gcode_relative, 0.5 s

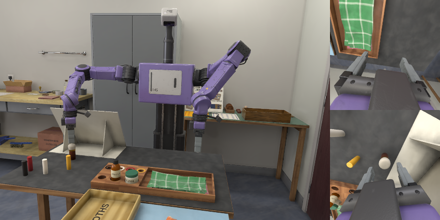R 436 -441 117, 0 0 -100, -85 -52 0, 66. L 453 229 152, 0 0 -100, -100 -3 0, 94. Base. Camera 1502 260 533, -96 -18 -20, -19 98 3

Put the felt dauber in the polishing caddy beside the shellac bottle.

T1 G91 G1 X0.9 Y-0.9 Z-39.6 A0.0 B-0.1 C0.5 S65.6
